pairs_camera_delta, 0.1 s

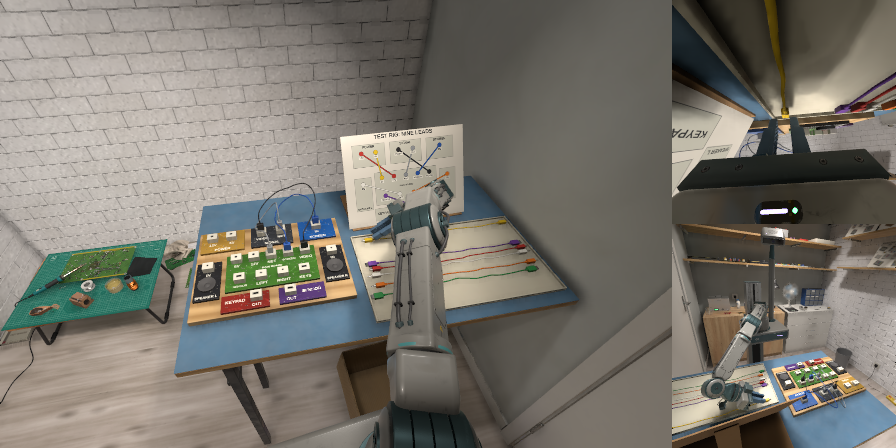R 126 29 1018, -80 53 28, 19 66 -73, 17. Base. Head -16 43. Camera 1550, 0 -73 -68

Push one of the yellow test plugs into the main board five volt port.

position x=+0 y=+0 z=+0 rotation rx=+0.1 ry=+0.1 rz=-0.1 | base forward=+0 left=+0 turn_left=+0.0
